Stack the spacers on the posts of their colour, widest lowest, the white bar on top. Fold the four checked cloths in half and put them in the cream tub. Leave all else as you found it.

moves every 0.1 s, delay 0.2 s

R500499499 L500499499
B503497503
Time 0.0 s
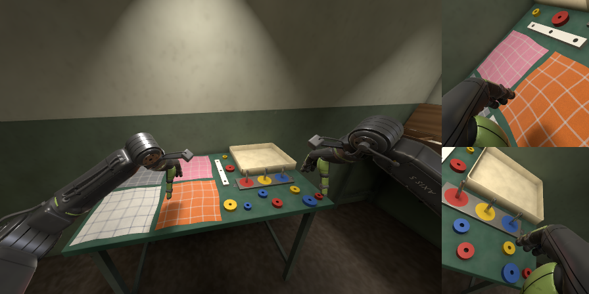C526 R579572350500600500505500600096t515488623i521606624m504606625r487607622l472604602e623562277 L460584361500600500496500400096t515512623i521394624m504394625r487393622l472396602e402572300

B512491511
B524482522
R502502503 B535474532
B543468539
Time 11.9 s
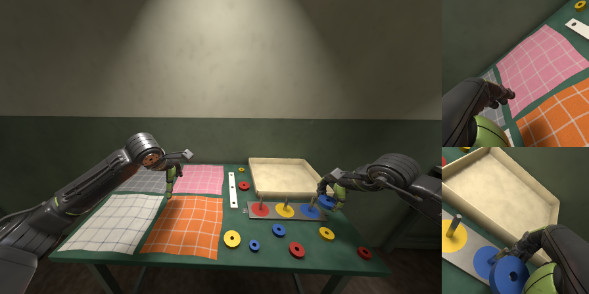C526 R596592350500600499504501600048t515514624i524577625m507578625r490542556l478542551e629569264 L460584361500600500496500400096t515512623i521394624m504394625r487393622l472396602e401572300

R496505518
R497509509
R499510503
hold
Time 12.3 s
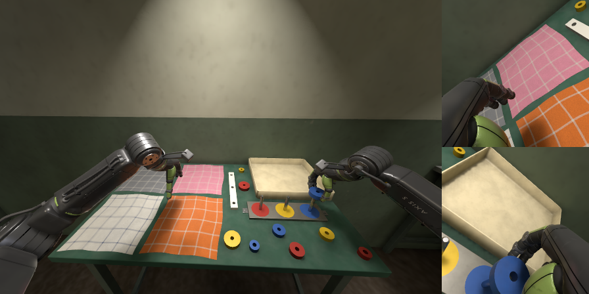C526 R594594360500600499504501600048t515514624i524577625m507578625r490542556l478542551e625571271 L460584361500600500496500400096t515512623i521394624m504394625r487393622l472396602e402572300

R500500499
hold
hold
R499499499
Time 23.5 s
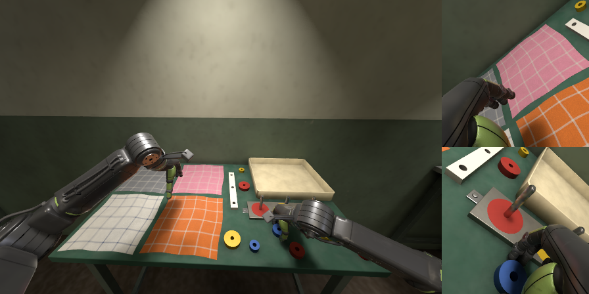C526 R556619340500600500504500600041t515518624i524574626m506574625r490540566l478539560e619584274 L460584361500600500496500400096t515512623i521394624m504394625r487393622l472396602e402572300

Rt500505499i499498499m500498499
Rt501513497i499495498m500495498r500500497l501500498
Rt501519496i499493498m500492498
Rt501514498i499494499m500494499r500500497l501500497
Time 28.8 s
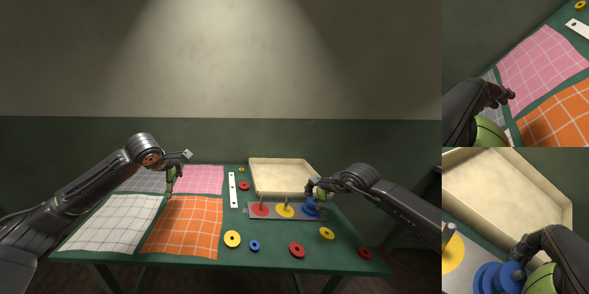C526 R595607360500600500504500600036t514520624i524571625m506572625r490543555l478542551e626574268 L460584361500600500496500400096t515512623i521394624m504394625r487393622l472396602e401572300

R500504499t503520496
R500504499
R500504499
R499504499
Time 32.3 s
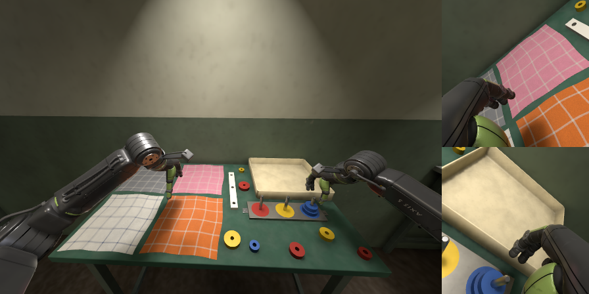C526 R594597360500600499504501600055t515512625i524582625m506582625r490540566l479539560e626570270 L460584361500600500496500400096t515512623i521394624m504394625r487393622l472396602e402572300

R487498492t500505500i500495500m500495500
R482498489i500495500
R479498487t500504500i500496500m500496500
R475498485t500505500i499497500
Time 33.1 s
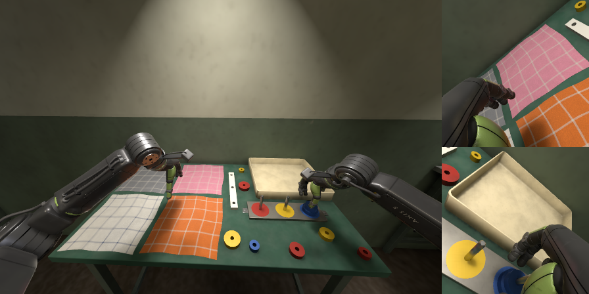C526 R580597352500600499504501600042t515519625i524575625m506576625r490540566l479539560e625571272 L460584361500600500496500400096t515512623i521394624m504394625r487393622l472396602e402572300

R464498480
R463498479m500501500
R462498478
R463497479r500500499
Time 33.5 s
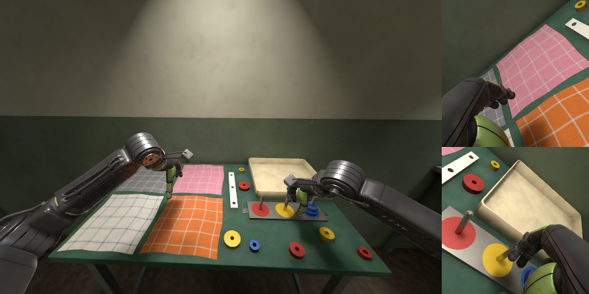C526 R565596344500600500504500600042t515518625i524576625m506575625r490540567l479539560e621573277 L460584361500600500496500400096t515512623i521394624m504394625r487393622l472396602e402572300

R463497479
R463498479500499500500
R463499479e477499523
R466503480500500500500e480492521
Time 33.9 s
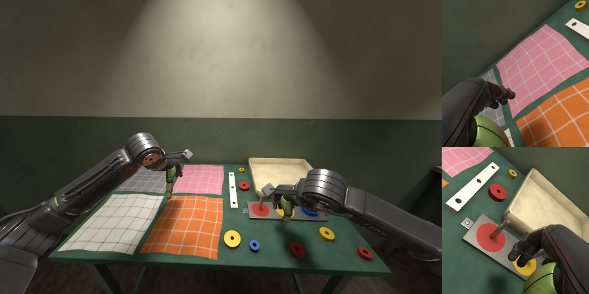C526 R548596335500600500504500600043t515518625i524576625m506576625r490540566l479539560e613574286 L460584361500600500496500400096t515512623i521394624m504394625r487393622l472396602e402572300

R469508482e482487519
R477516486e489488512
R485523490e493497506
R493525495
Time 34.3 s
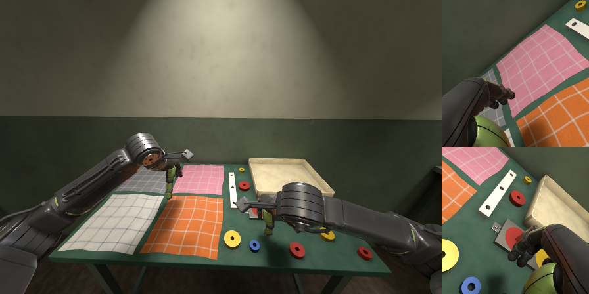C526 R534598327500600500504500600043t515518625i524576625m506576625r490540566l479539560e606570294 L460584361500600500496500400096t515512623i521394624m504394625r487393622l472396602e402572300

R497524497
R500520499
R501516499
R500509499
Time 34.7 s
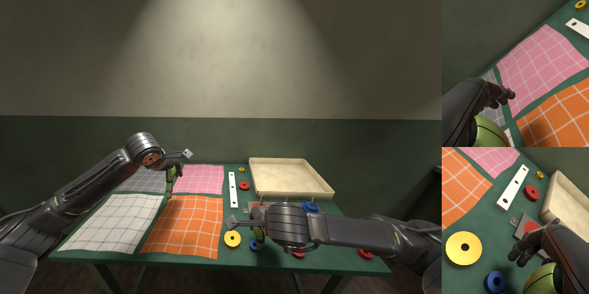C526 R531609326500600500504500600043t515518625i524576625m506576625r490540566l479539560e605573293 L460584361500600500496500400096t515512623i521394624m504394625r487393622l472396602e402572300

hold
hold
hold
R501500500
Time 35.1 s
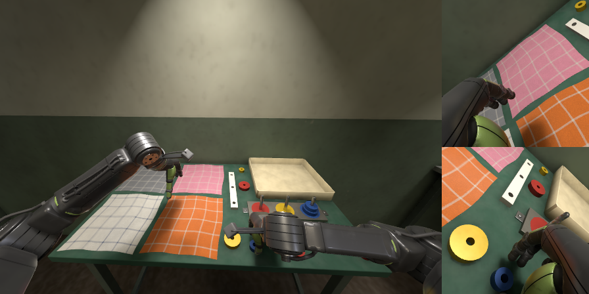C526 R531612326500600500504500600043t515518625i524576625m506576625r490540566l479539560e606575293 L460584361500600500496500400096t515512623i521394624m504394625r487393622l472396602e402572300

R501502500
R501504500
R500505501501500501500
R500505501
R501505500
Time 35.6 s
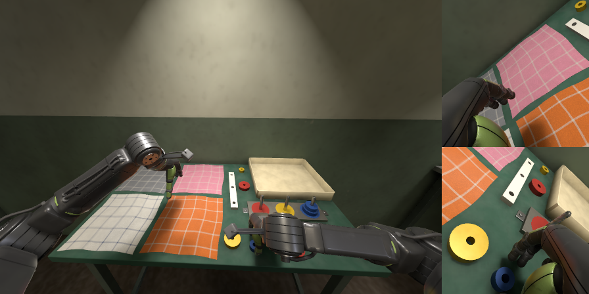C526 R531614326500600500504500600043t515518625i524576625m506576625r490540566l479539560e606576292 L460584361500600500496500400096t515512623i521394624m504394625r487393622l472396602e402572300

R501504499
R500505499
R500505499
R500505499
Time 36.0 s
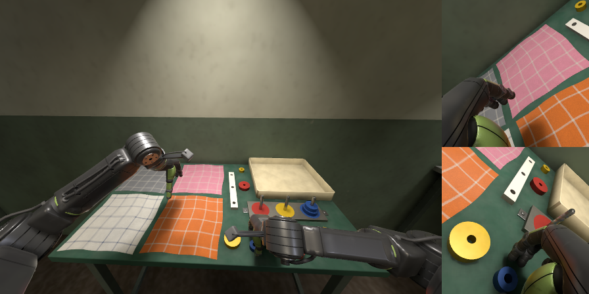C526 R531617327500600501504499600043t515518625i524576625m506576625r490540566l479539560e606577292 L460584361500600500496500400096t515512623i521394624m504394625r487393622l472396602e402572300

R500504499
R500504499
R500504499
R500503499
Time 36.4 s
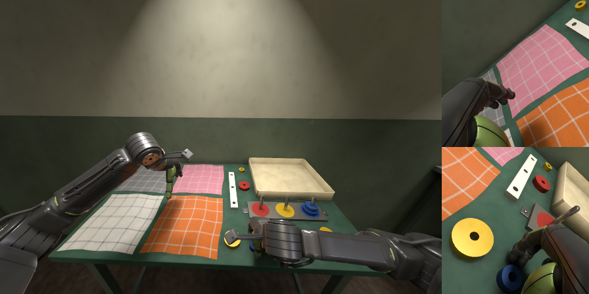C526 R531619327499600501504500600043t515518625i524576625m506576625r490540566l479539560e606578291 L460584361500600500496500400096t515512623i521394624m504394625r487393622l472396602e402572300

R500499499
hold
hold
hold
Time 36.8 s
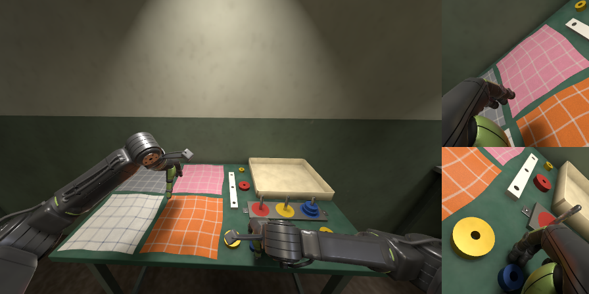C526 R531619327499600500504500600043t515518625i524576625m506576625r490540566l479539560e606578291 L460584361500600500496500400096t515512623i521394624m504394625r487393622l472396602e402572300

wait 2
Rt500505500i500496500m500495500
hold
Rt500505500i500496500m500495500
Rt500505500i500496500m500495500
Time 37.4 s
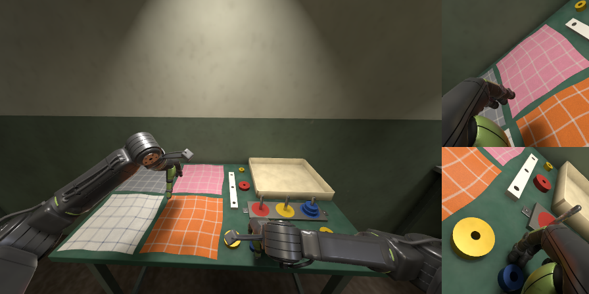C526 R531619327499600500504500600037t515520625i524573625m506572625r490540566l479539560e606578291 L460584361500600500496500400096t515512623i521394624m504394625r487393622l472396602e402572300

Rt500505500i500496500m500495500
Rt500506499i500496500m500495500
Rt500506499i500496500m500495500
Rt500501500i500496500m500501500
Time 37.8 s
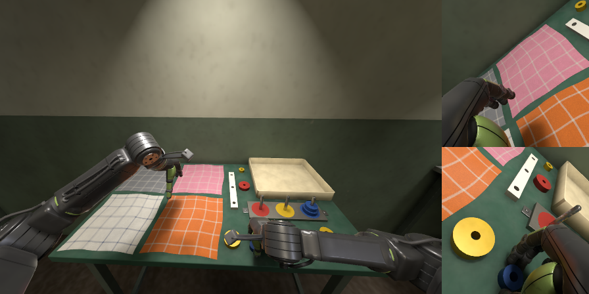C526 R531619327499600500504500600028t515524625i524568625m506567625r490540566l479539560e606578291 L460584361500600500496500400096t515512623i521394624m504394625r487393622l472396602e402572300

Ri500495500m500501500
Rt500507499i500498500m500496499
Rt501515496i499496498m500492497r500500497l500500498
Rt501516496i499495498m500492497l500500497
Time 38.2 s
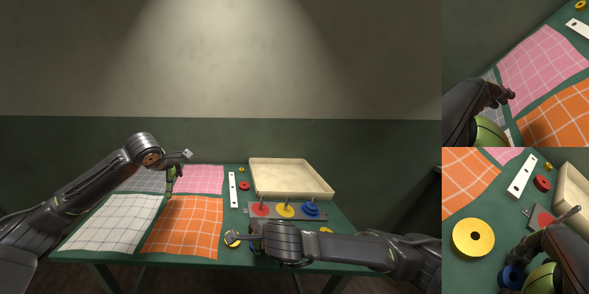C526 R531619327499600501504500600027t515524625i524566626m506567626r490540566l479539560e606578291 L460584361500600500496500400096t515512623i521394624m504394625r487393622l472396602e402572300

Rt501516496i499493498m500492497r500500497
Rr500500497l501500497
Rt501516496m500491497r500500497
Rr500500497l501501498
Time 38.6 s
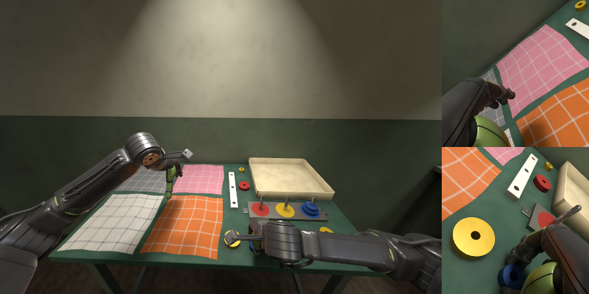C526 R531619327499600500504500600024t515526624i524566625m506566625r490540562l479539556e606578291 L460584361500600500496500400096t515512623i521394624m504394625r487393622l472396602e402572300

Ri499492498r500500497l500500498
Rt501517495l500500498
Rr500501497l500500498
R501499499t501518495m499491497l500501498
Ri498492498
Rt502518495m499490497r499501499l500501499
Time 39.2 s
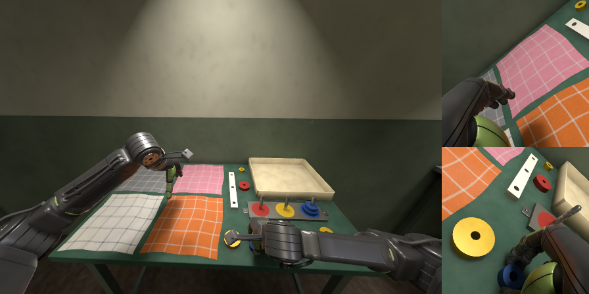C526 R531619327499600500504500600024t515527624i524565625m507566625r491540558l479539553e606578291 L460584361500600500496500400096t515512623i521394624m504394625r487393622l472396602e402572300

Rl500501499
Rr500502499
hold
R501495499
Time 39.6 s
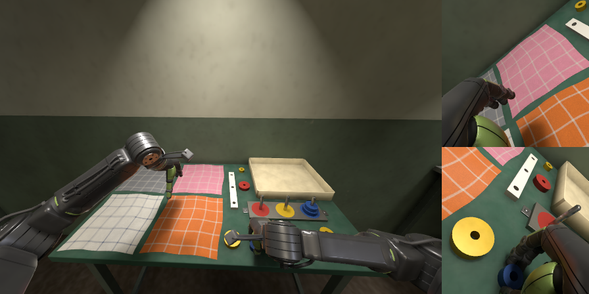C526 R531619327499600501504499600024t516527624i524566625m506565626r490541556l478541551e607578291 L460584361500600500496500400096t515512623i521394624m504394625r487393622l472396602e402572300

R501490499
R501484499
R502481500
R507480503
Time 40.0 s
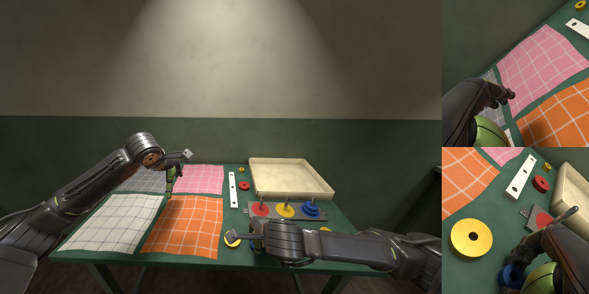C526 R532617327499600500504500600024t516527624i524566625m506565626r490542556l478541551e607576291 L460584361500600500496500400096t515512623i521394624m504394625r487393622l472396602e402572300

R513480506
R518483509
R523486511
R526488513500500499500
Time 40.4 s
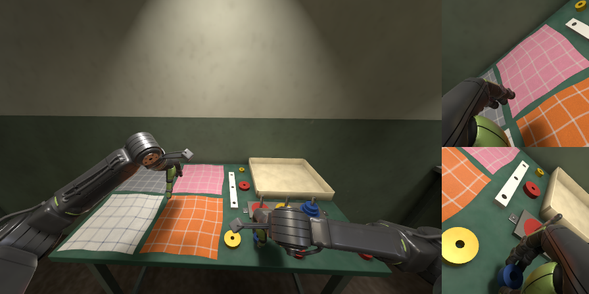C526 R536608329499600501504499600024t516527624i524566625m506565626r490542556l478541551e611571290 L460584361500600500496500400096t515512623i521394624m504394625r487393622l472396602e402572300

R528488514
R529488515
R530488515
R530488515t500518495r499501500l500501500
